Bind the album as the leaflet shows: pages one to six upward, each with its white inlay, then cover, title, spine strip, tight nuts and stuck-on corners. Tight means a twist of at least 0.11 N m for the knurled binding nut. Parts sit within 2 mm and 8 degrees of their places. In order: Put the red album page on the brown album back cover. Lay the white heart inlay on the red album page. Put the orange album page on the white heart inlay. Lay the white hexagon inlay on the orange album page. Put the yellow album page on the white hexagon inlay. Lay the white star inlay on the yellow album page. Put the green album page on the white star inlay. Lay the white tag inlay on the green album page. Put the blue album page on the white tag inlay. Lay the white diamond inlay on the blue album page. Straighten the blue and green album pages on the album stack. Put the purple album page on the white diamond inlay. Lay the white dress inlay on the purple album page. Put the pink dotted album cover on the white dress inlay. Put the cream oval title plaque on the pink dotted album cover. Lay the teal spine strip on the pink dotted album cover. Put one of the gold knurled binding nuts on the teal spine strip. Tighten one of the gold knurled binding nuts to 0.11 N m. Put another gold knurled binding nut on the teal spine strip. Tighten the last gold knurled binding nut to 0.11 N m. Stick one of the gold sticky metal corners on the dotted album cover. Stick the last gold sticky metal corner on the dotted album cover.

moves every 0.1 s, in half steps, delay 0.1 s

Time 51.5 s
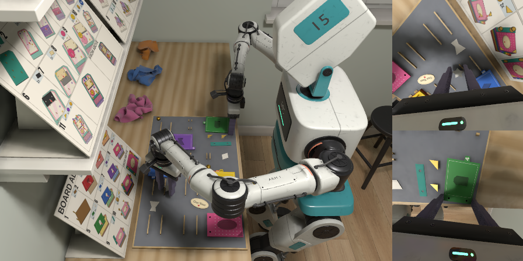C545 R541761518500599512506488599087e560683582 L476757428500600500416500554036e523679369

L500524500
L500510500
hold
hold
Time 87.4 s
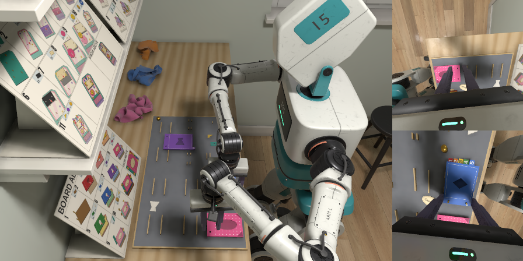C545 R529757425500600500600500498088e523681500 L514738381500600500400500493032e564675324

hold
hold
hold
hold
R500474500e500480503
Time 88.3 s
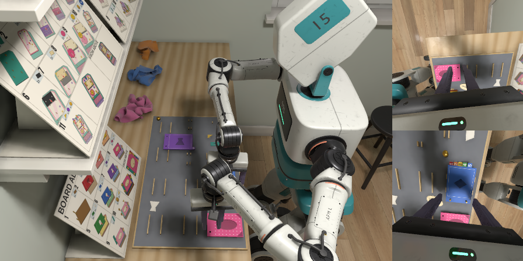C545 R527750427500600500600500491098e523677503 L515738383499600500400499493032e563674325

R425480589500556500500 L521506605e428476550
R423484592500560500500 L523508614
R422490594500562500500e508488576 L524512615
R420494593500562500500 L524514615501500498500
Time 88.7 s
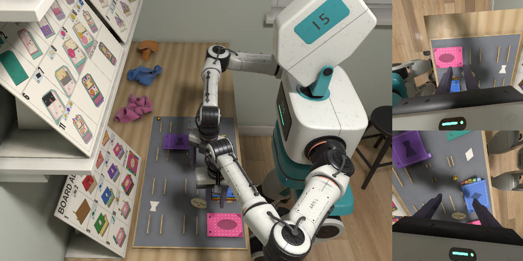C545 R508745449500600500584500446098e523674525 L519740407499600499400499493032e543669339

R419498595500560500500 L523516614
R420506593501560498500 L523516614e433490595
R420510593500560500500 L523518614e441492601
R421514591502560501500 L521520613e449500611
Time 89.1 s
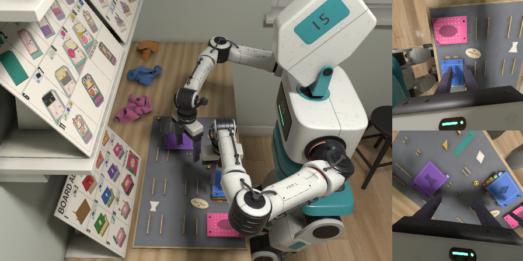C545 R490746469501600499551499414098e525675538 L525743432500600499400500493032e528667362

R424518591502558501500 L523524614e458508612
R433520578502550501500 L524524612e468512615
R446518562502542501500 L522524608e479514610
R462514544502530501500 L518522596e489512595
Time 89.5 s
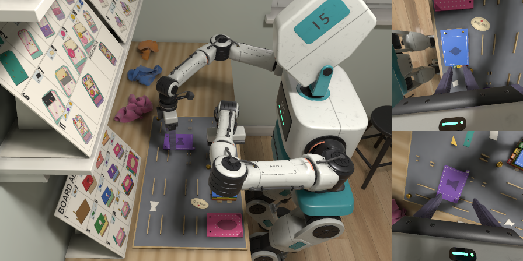C545 R475749488501600500511500401098e526678542 L530748457500600499400500493032e520669387

R476508527500518503500 L515520576
R488504514500508503500 L509514553
R495502507500502500500 L506510533
L502506518
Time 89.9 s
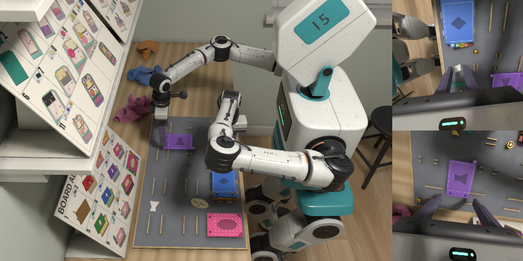C545 R470751493500600500499500400098e527679542 L533752472500600499400500493032e520672401

R498500499500500500500
L499500502
hold
hold
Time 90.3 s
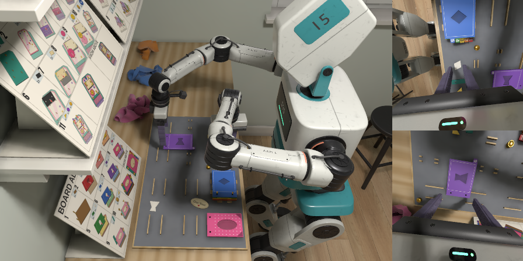C545 R470751493500600500499500400098e526679542 L533753474500600500400500493032e520672401

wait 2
R513500499 L500522500
R523502499 L500544500
R518520498 L502544501
R510540497 L500532500
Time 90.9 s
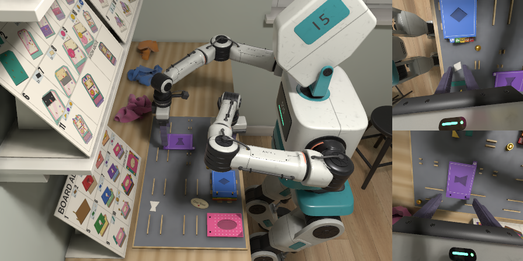C545 R473752493500600500499500400098e527679545 L533759474500600500400500493032e519676402

R503544500 L500520500
R500532500 L500510500
R500520500 L500504500
R500510500
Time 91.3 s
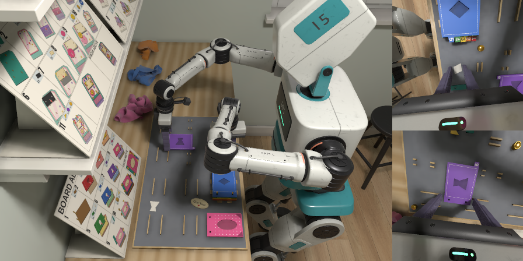C545 R473760493500600500499500400098e527683544 L533763474500600500400500493032e519678402

R500504500 L500502500
R500502500502500501491 L500500500500500500493
L500500500
hold
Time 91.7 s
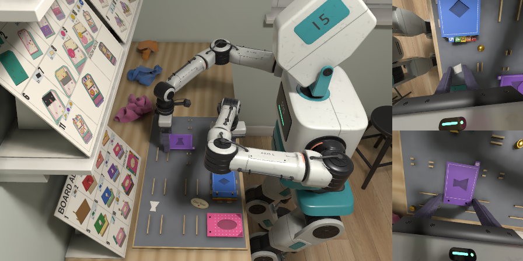C545 R473761493500600500499500400098e527683544 L533763474500600500400500493032e519678402

hold
R500500500500500500488 L500500500500500500493
hold
L500500500500500500492
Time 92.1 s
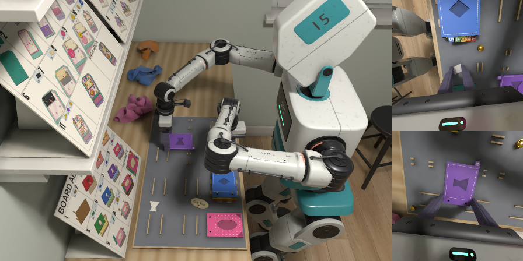C545 R473761493500600501499501400088e527683544 L533763474500600500400500493023e519678402

hold
hold
L500476500
L500456493500506500500
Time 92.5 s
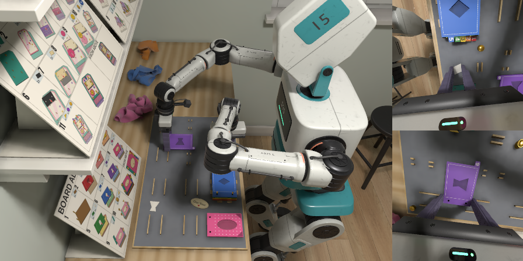C545 R473761493500600500499500400088e527683544 L533761474500600500400500493023e519677402

L495458462500532500500e500472458
L491472425500560500500e501476422
L489482397500582500500
L487490386498594499500
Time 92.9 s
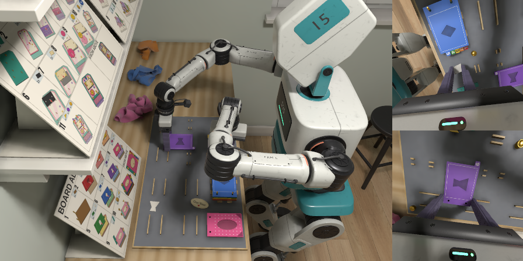C545 R473761493500600500499500400088e527683544 L532754463500600501403499525023e519672393

L489500397498586499500
L491510415497570500500
L493512441497550500500e517500448
L496508463498532499500
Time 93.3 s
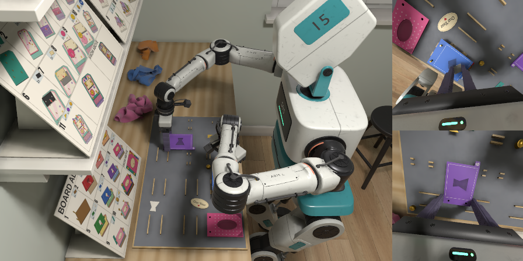C545 R473761493500600500499500400088e527683544 L529755441500600500437500578023e524673367

L498504482500516500500
L499502492499506502500
L500502497
hold
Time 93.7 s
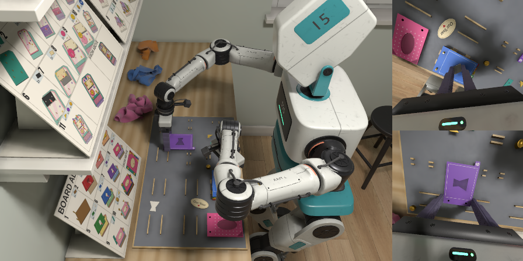C545 R473761493500600500499500400088e527683544 L529755438500600500443500582023e525673365

L500500500
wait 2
L501500498496502502500
L500498497492502504500
L501500498
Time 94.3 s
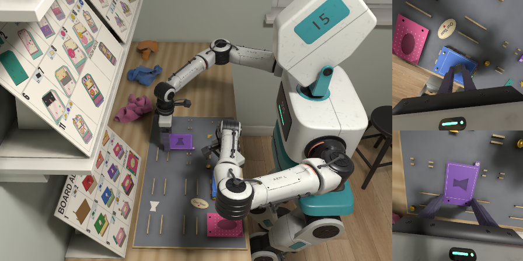C545 R473761493500600501499501400088e527683544 L529755438499600498444501583023e524673367

L500504500496500502500
L500504500499500502500
L500502500500500500510
L501500498501500498508
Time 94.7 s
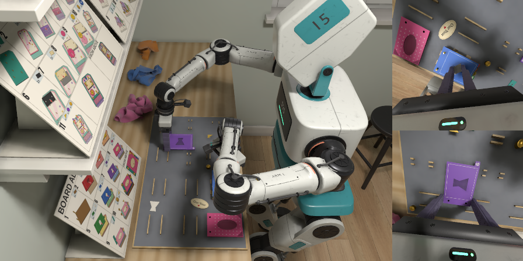C545 R473761493500600500499500400088e527683544 L529756438497600496444502583023e524673368

L500500500
hold
hold
L500496500
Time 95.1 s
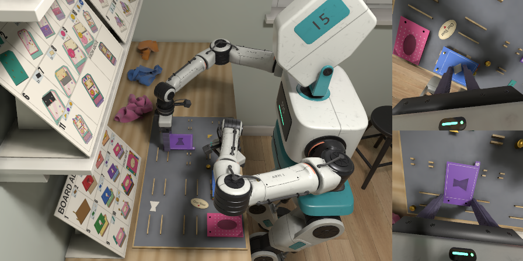C545 R473761493500600500499500400088e527683544 L529756438498600496444502583031e524673367

L500490500
L500486500
L502486501
hold
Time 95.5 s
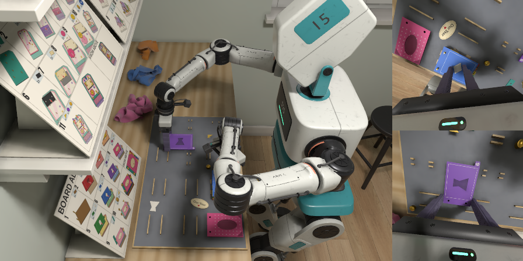C545 R473761493500600500499500400088e527683544 L529754438497600496444502583031e524672367

L500496500
hold
hold
L500500500500500500469
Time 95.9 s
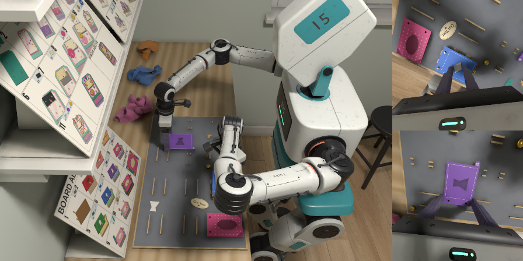C545 R473761493500600500499500400088e527683544 L529753438498600496444502583031e524671367

hold
hold
hold
hold
hold
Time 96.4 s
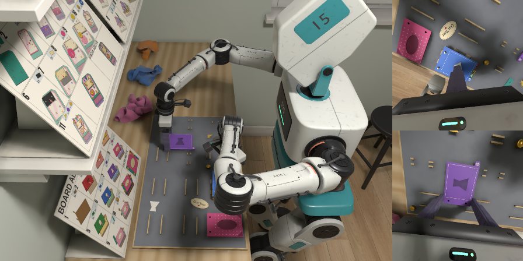C545 R473761493500600500499500400088e527683544 L529753438498600496444502583000e524671367

L500502500
L500512500504500498500
L498520499508500496500
L498516499
L500510500504500498500
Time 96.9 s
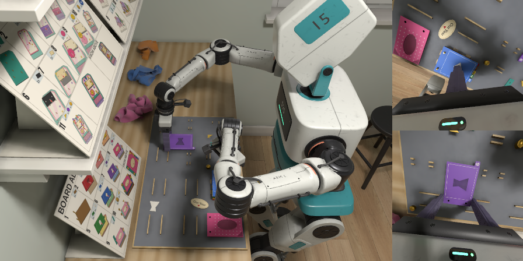C545 R473761493500600500499500400088e527683544 L529756438500600499444500583000e525674365

L499506502
L500504500500500500500
hold
L499504502
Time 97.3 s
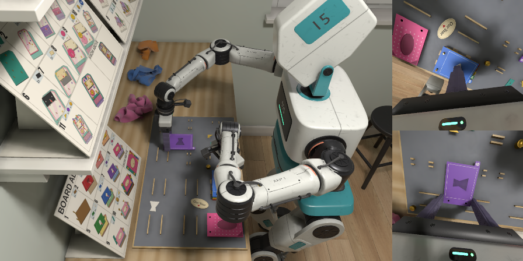C545 R473761493500600501499501400088e527683544 L529756438500600500444500583000e525674364

hold
L498504503
hold
hold
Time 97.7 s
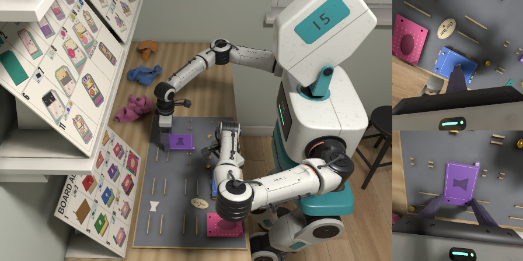C545 R473761493500600501499501400088e527683544 L529756438500600500444500583000e525674365

R500500500 L498500503
L498494503
L499488502
L500486500500500500531
L500490500
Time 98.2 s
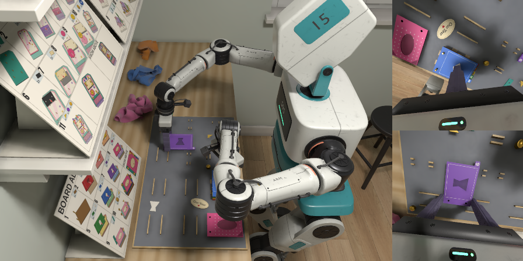C545 R473761493500600500499500400088e527683544 L529755438500600500444500583000e525673365

hold
hold
hold
hold
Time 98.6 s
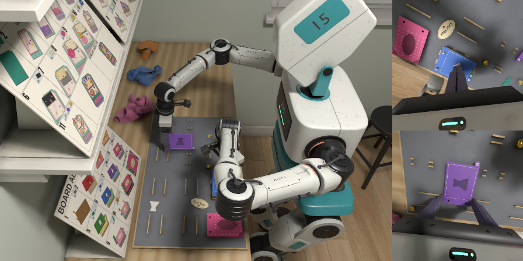C545 R473761493500600500499500400088e527683544 L529754438500600500444500583012e525673365

hold
hold
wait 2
L500488500
L501478498500496500540
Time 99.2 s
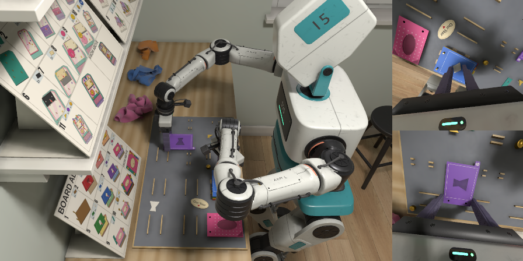C545 R473761493500600500499500400088e527683544 L529753438500600500444500583031e525673364

L500482490500470500540
L499492480500442500540e511488481
L500498473500422500540e514490473
L501500471500414500540e515492472
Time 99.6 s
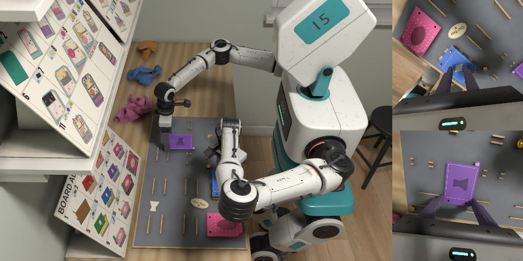C545 R473761493500600500499500400088e527683544 L529750435500600500417500555054e528670360

L500502476500422500540
L499502480500436500526
L499502484500454500500
L500502490498470499500
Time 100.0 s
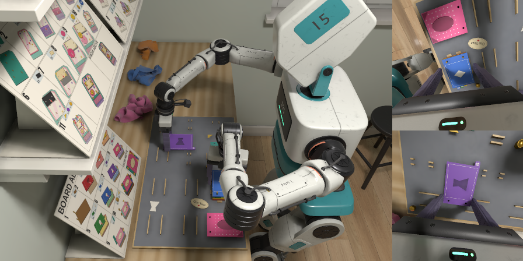C545 R473761493500600500499500400088e527683544 L529751430499600500400499509098e530670356

L501502496498484499500
L501502498500494500500
hold
hold
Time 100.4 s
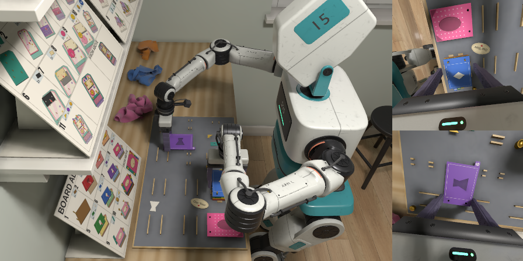C545 R473761493500600500499500400088e527683544 L529751429500600500400500501098e530670355

hold
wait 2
L500514500
L501528498
L501530498
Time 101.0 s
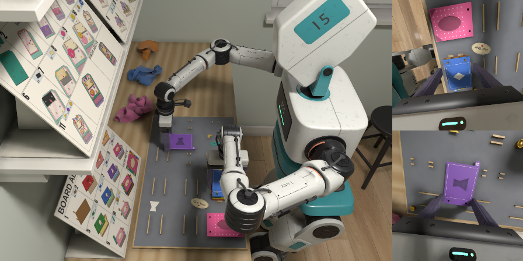C545 R473761493500600500499500400088e527683544 L529754429500600500400500501098e530672355

L500526500
L500518500
L500510500
L500504500
